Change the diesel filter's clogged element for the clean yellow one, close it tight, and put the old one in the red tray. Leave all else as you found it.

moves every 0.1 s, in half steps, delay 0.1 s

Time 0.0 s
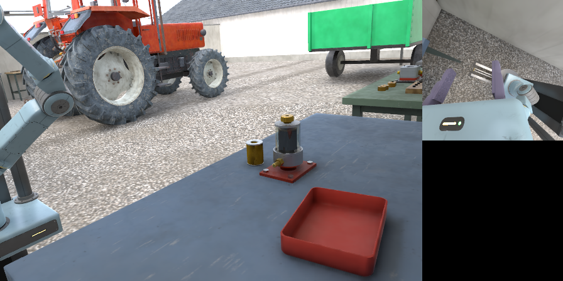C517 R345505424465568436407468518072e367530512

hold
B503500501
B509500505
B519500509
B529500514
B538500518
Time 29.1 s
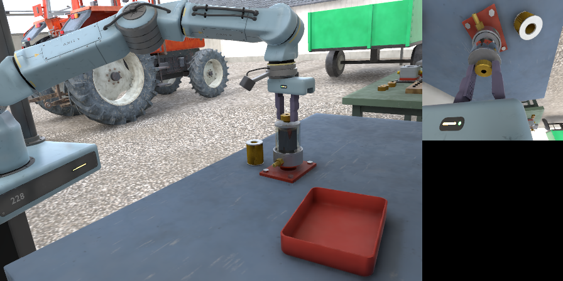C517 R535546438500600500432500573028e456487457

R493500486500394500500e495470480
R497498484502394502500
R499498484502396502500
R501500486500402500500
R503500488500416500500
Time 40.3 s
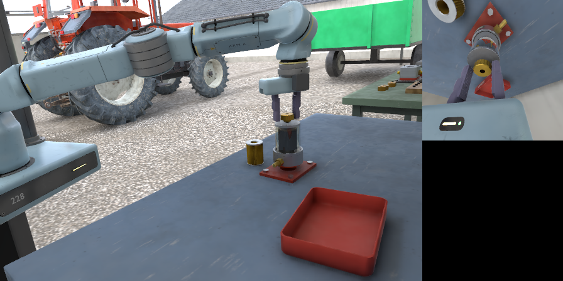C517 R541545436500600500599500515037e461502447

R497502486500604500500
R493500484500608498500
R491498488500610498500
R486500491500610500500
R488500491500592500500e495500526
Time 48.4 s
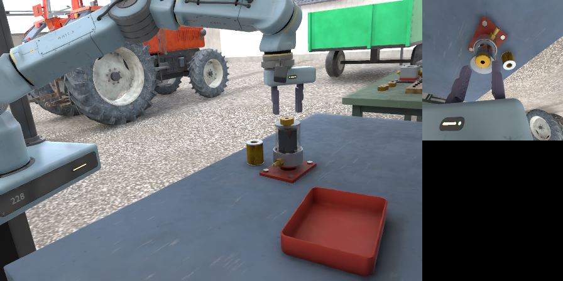C517 R531541429500600499400500492040e454481454

R502524500500500500493
R502512500
R504504500
hold
hold
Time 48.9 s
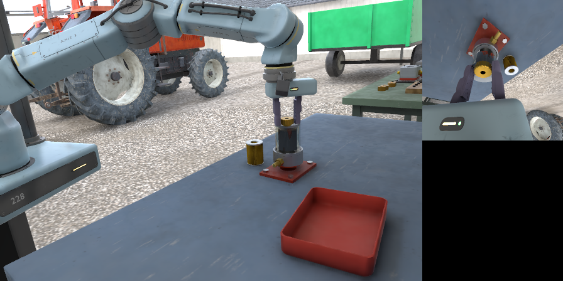C517 R532547429500600500400500492033e455484454

R500498500500500500467
hold
hold
hold
R500498500
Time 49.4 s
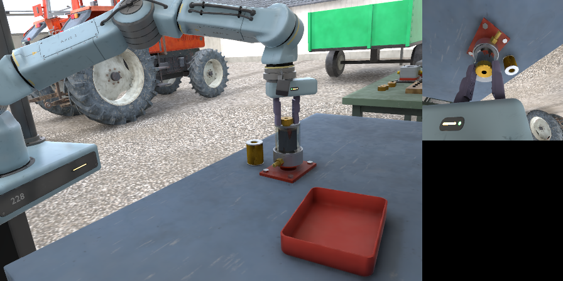C517 R532546429500600500400500492028e455484454

R500490500
R500480500
R500476500
R500478500
R500488500
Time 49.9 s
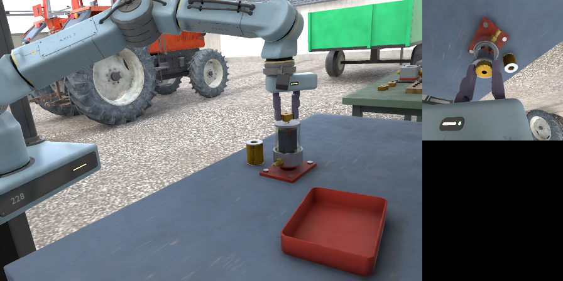C517 R532543429500600500400500492028e455483454

R500496500
hold
hold
R497502484
R491506466
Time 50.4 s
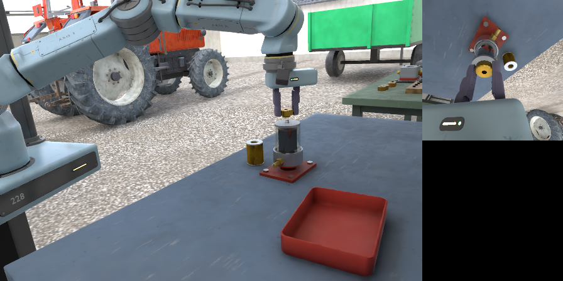C517 R532541429500600499400500492028e454482454

R486518445
R485532435
R483550429
R485566435
R486576445500498500500
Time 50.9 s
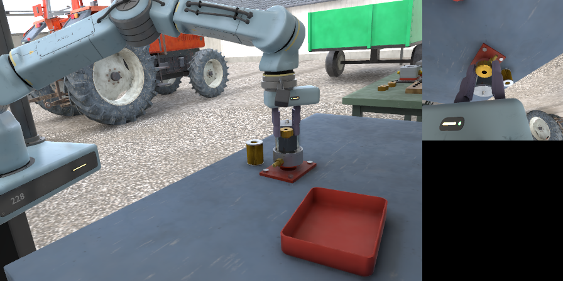C517 R528550412500600500400499492028e456483448

R488580455
R491580468
R497574480
R498558490
R498540496
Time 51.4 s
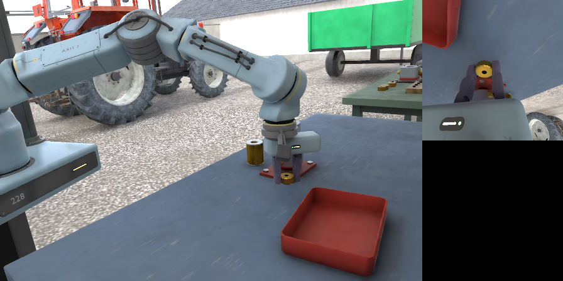C517 R526572403499600500400499491028e459493443

R498526500
R500518500
R500510500
hold
R500502502
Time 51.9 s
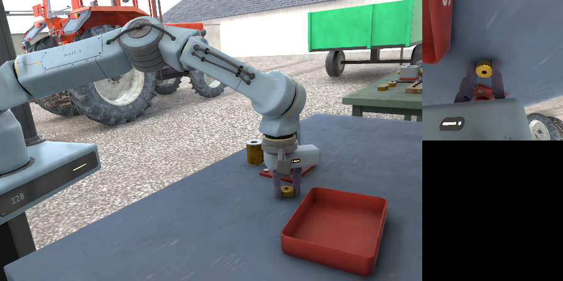C517 R525577403500600500400500491028e460497443

hold
R500502502500500500512
hold
hold
hold
R500498500
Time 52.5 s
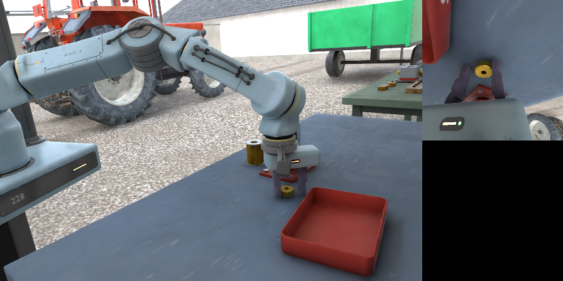C517 R525577403500600500400500491040e460497443

R496484500
R492466500
R494446500494492500500
R496434502486484499500
R496434504480478497500
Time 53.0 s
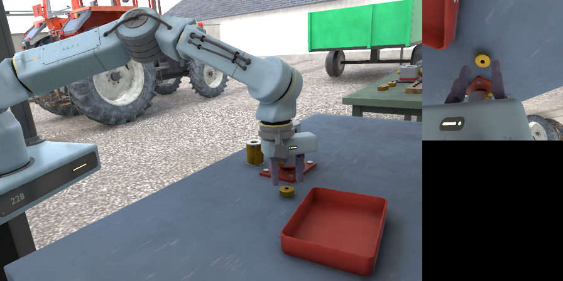C517 R524569403500600496401500487040e459492445

R498442506476476495532
R500448506476474493500
R500452506478474493500
R500452506476474493500
R500454510476474491500
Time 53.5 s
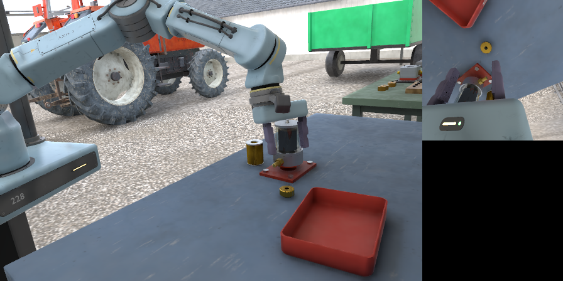C517 R524553404509597476407500464071e453480456

R499456514478474489500
R499458514478474489500
R499462516479474487500
R499466520481474487500e467460531
R499472524481474485500e465458523
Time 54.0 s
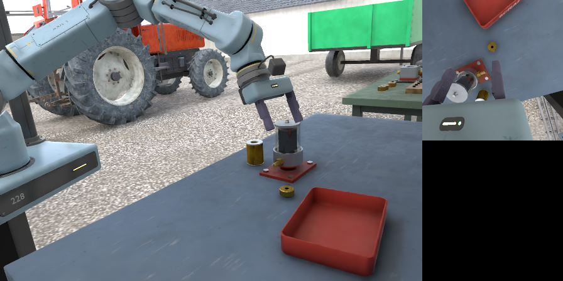C517 R524542408528588461418500442072e445471468

R499478528481476485500e465458519
R496486536483476483500e465462519
R496494540483474483500e467466517
R496502542483474483500e473474513
R498506544485474481500
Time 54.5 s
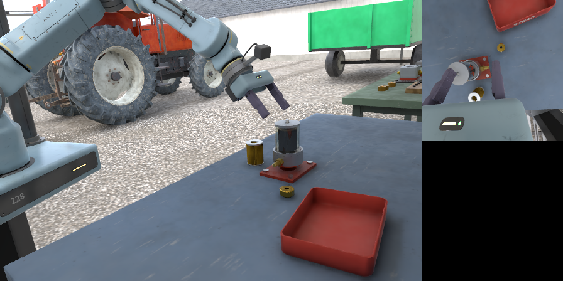C517 R523538418550575456435499424072e435460474

R496512542487474479500
R496516540487474479500
R498518538489476479500e495506516
R498518536491478482500e499514522
R499516528493482486500e501516520
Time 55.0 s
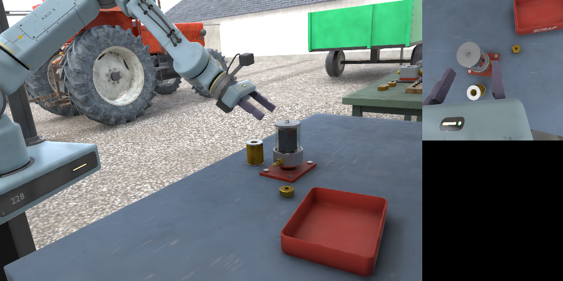C517 R522541429572558463454500411072e431457477

R499512516494488490500e501514514
R500506506498494496500e502508508
hold
R500500500
hold
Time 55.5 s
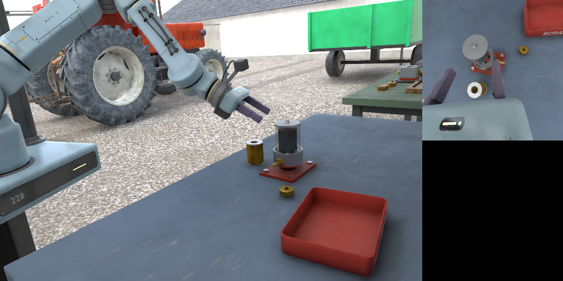C517 R522543432578553467461500408072e432460481

R502502500
R510508494
R522516491e518528503
R539524486e528544505
R549532482
R551534480
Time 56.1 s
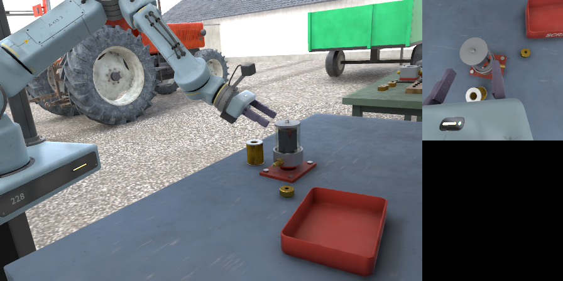C517 R527547431578553467461500408072e435466481

R549532482500500500495
R536524490
R524516493500500498492
R512508499
R504502502
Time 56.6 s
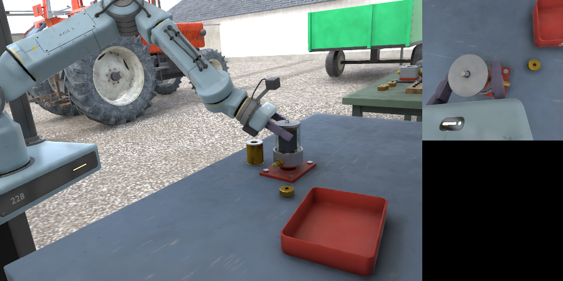C517 R538554427578553467461500408062e444476477

hold
hold
R500500500500500500491
hold
R500500498
